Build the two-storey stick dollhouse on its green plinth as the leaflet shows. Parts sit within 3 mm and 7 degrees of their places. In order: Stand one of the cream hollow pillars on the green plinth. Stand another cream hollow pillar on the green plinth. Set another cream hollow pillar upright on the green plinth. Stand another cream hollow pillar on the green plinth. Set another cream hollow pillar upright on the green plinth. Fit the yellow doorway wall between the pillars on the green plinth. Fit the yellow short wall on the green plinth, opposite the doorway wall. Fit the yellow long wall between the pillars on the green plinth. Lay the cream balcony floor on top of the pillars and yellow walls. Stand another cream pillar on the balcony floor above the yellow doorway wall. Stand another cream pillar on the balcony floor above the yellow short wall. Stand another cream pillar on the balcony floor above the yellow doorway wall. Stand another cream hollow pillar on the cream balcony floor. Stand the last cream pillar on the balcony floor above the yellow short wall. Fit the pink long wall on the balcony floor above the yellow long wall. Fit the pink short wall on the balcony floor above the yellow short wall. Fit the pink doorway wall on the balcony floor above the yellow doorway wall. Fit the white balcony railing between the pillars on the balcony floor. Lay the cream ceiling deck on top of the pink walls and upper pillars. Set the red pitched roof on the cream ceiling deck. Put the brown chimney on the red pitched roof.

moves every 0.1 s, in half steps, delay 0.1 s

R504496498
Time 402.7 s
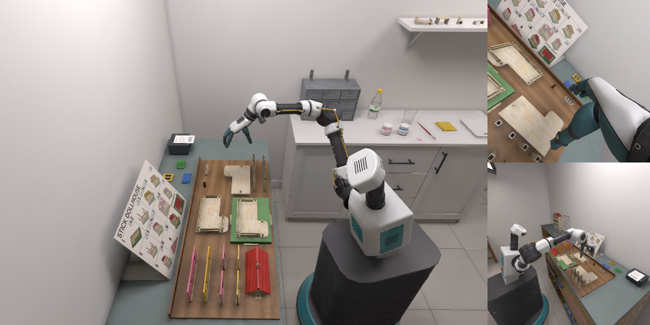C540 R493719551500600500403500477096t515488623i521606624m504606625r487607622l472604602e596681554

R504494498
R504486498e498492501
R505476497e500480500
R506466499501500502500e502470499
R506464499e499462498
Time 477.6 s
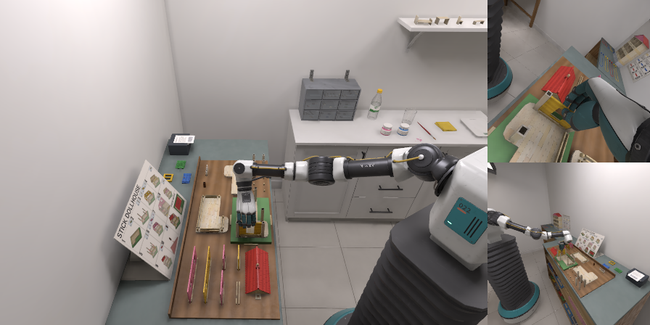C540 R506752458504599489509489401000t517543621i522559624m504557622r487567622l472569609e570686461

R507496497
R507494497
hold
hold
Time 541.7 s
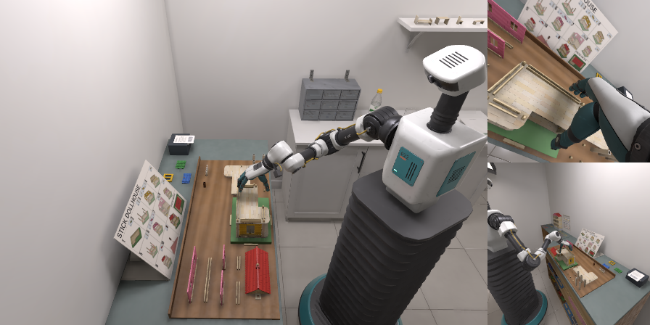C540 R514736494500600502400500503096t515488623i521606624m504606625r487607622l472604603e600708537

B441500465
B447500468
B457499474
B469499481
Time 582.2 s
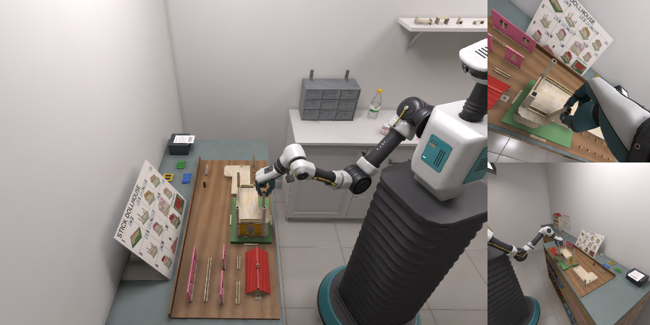C540 R519728475499600501400498508001t516534624i517557626m507545565r490542557l478541552e614716483

R504508498
R504508498
hold
hold
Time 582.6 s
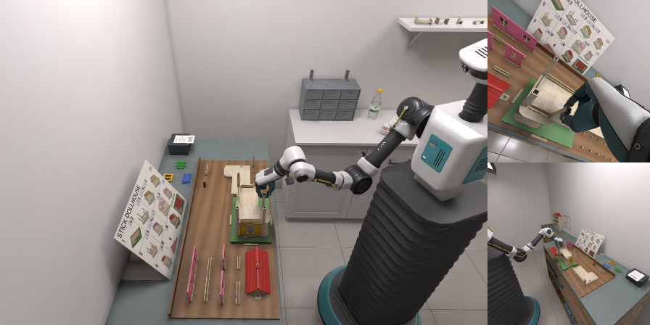C540 R519730475499600501400499508001t516534624i517557626m507545565r490542557l478541552e615717484

R502496499
hold
Rt501508498i500492497
Rt500503499i500497499
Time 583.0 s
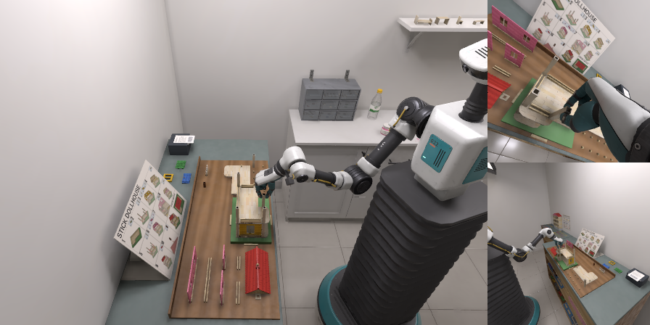C540 R519730475499600501400498508001t516534624i516557626m507545565r490542557l478541552e615717484

R504494498t500499500i500501500
Rt500497500i500503500
R502492499t500496500i500504500
Rt500490500i500512500m500499503r500498502l500499502
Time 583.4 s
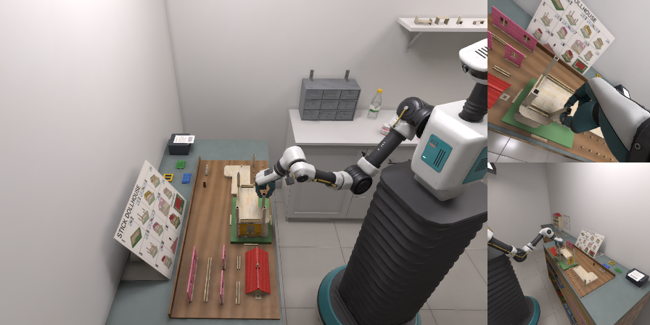C540 R519730475499600501400498508005t516532625i516559626m507545565r490542557l478541552e615717484

Rt500494500i499510500m500499505r500499504l500498503
Ri499506500m499501504l501498503
Rm499501504r500500502l501498503
Ri500499499m500500502r500500502l501499503
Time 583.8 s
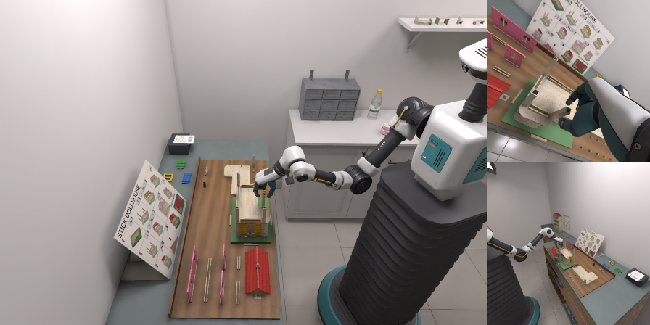C540 R519730475499600501400498508017t515525625i515569626m506544569r490541561l479539555e615716484

R504496498m500500502r500500502l500500502
R504484498m500500502r500500502
R504470498m500500502r500500502l500500501
R501460513r500500502l500500501
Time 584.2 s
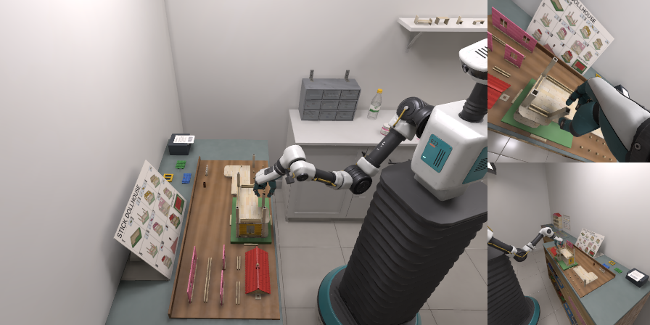C540 R519728475498600501400498508016t515525625i515568625m506544572r490541563l479539558e615716484

R502462532m500500501r500500502l500500501
R501478564m500500501
R502498590
R503510605500502500500
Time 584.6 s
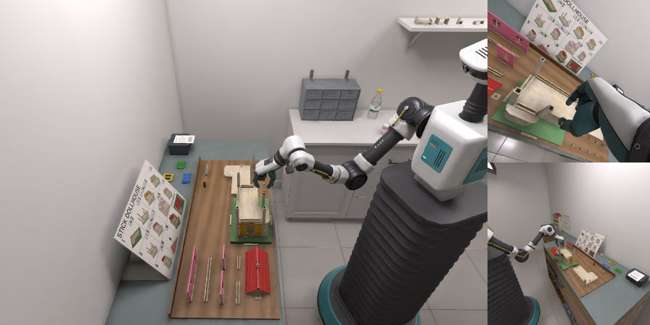C540 R519723485498600502400498508016t515525625i515568625m506544573r490541565l478538559e612716489

R504510607
R503512605
R501512601
R501514601
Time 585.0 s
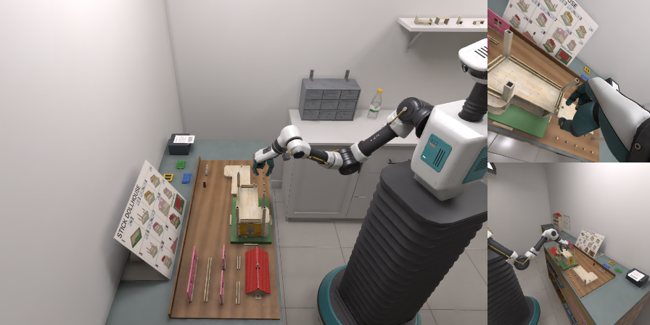C540 R519726507499600501400499509016t515525625i515568625m506544574r490541565l478539559e613717513

R501514601500502500500
R499518602
R493524603499502498500
R489530600
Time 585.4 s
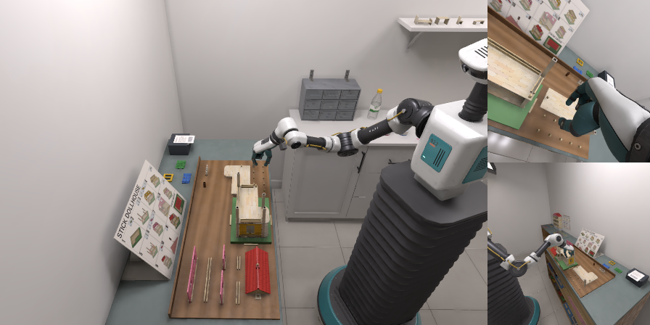C540 R519731529499600501400499509016t515525625i515568625m506544574r490541565l478539559e618711537

R489532598500504500500
R490534597
R490534597500504500500
R490530595
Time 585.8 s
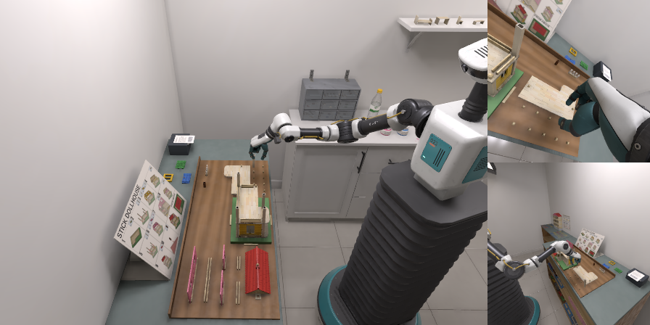C540 R516739553500600501401500512016t515525625i515568625m506544574r490541565l478539559e620701552

R492528592501502502500
R493526585501502502500
R495526575
R495522560500502500500
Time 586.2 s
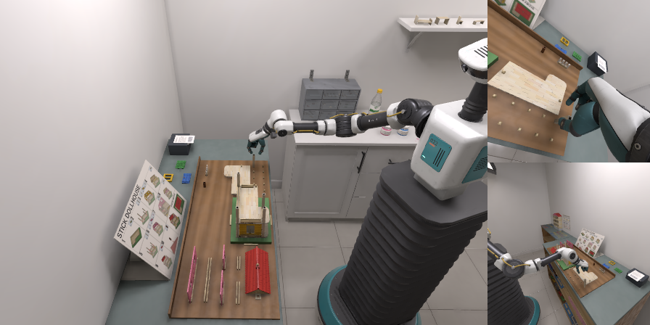C540 R514745569500600500401500513016t515525625i515568625m506544574r490541565l478539559e619698555

R497516541
R500512524
R502512510
R501508502
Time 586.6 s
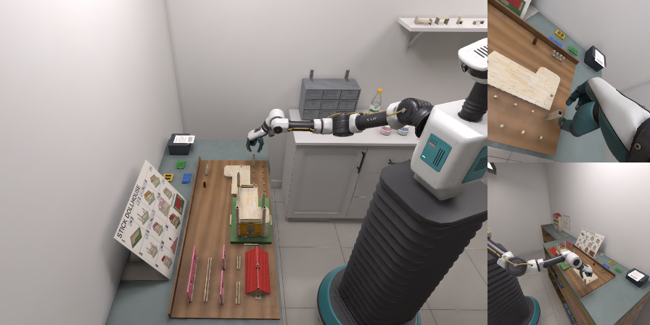C540 R514749578500600500401500514016t515525625i515568625m506544574r490541565l478539559e616696554

hold
hold
R504496498500502500500
hold
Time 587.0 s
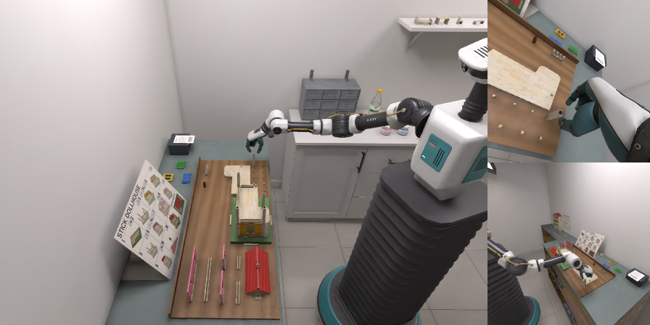C540 R513750578500600500401500514016t515525625i515568625m506544574r490541565l478539559e615696552

hold
R503518496t500503500i500499500
R503540496500498500500t500505500i500496500
R503542496t500505500
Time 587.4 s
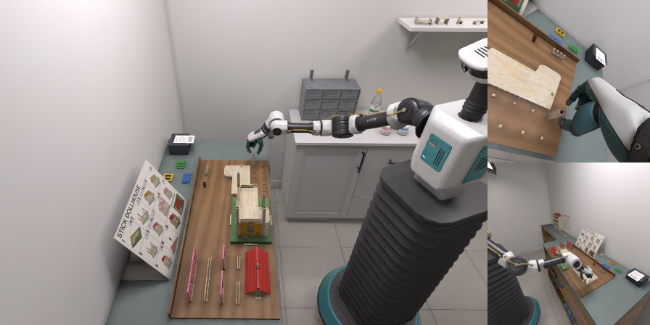C540 R514753578500600500401500514014t516527625i515568625m506544574r490541565l478539559e615697552

R501528497t500505500i500496500
R502514499t500504500i500496500
Rt499504500i500496500
R504494498t499505500i500496500
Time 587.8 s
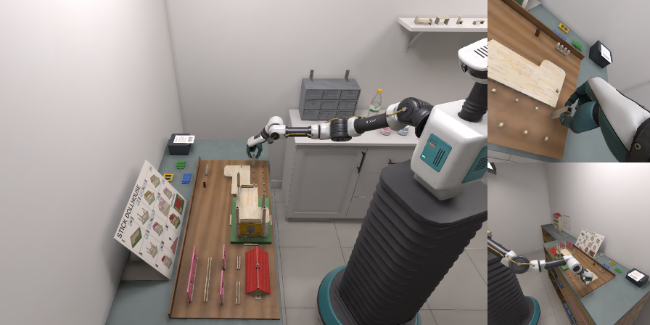C540 R513760578500600500401500513006t516533625i516563625m506544574r490541565l478539559e612699548

Rt499505500i500496500
Rt500505500i500496500
Rt501503499i501497499
R503494496t501507497i501493497m500499497r500500498l501501498
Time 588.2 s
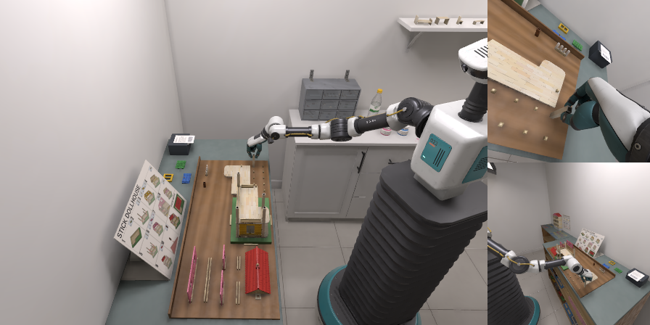C540 R513759578500600500401500513001t515536625i515560626m506544574r490541565l478539559e612699548

R503484496m500500497r500500497l501501497
R503470496t501508498i501492498m500500497r500500497
R504458489m500500497r500500497l500500498
R505454478501500502500m500500497r500500497l500500498
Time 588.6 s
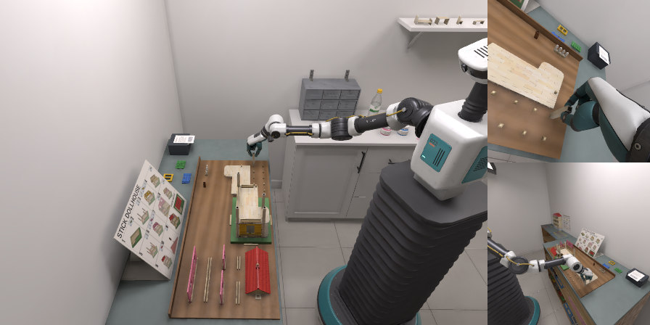C540 R513756578500600500401500514000t515536624i516559625m506544570r490541562l479539556e613698549

R505452458m500500497l500501498
R505452440m500500497r500500497l501501498
R505448425
R505444416500500500500m500500497r500501498l500501498
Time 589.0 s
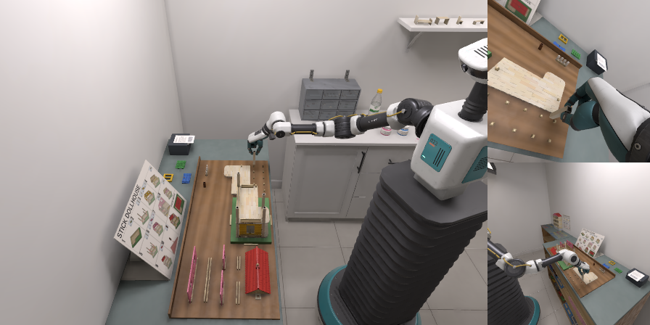C540 R514746568499600501401499514000t515536625i516559625m507544567r490541559l479540554e618699553

R504436410
R505432407501500502500
R504434405501498502500
R504440401499498503500
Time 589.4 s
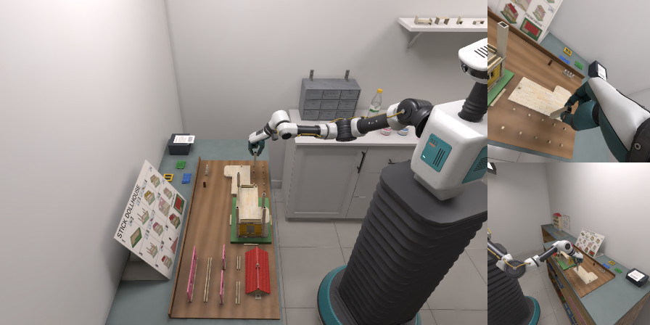C540 R514734550498600502401498514000t515536625i516559625m507544564r490542558l478541552e619701551

R504452395499496503500
R502464391500494500500
R500472387500494500500
R501476389500494500500
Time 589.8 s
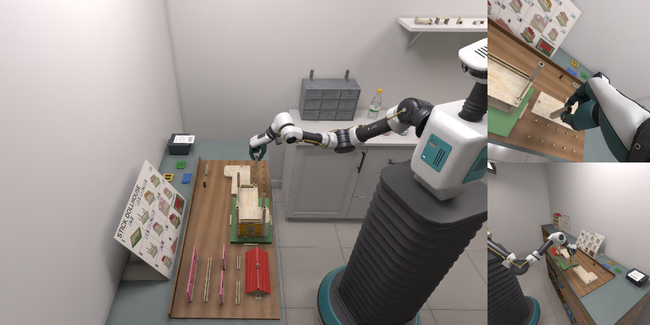C540 R514724525496600501401496510000t515536625i516559625m507544564r490542558l478541552e613709533

R501484404
R503490426501496502500
R502500453
R503506474
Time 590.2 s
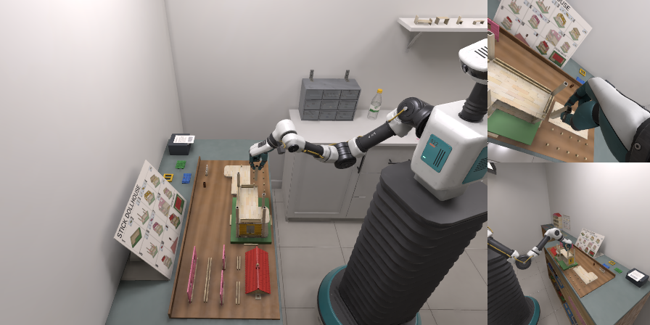C540 R514723509496600501400496508000t515536625i516559625m507544564r490542558l478541552e610713517

R502506490
hold
hold
hold
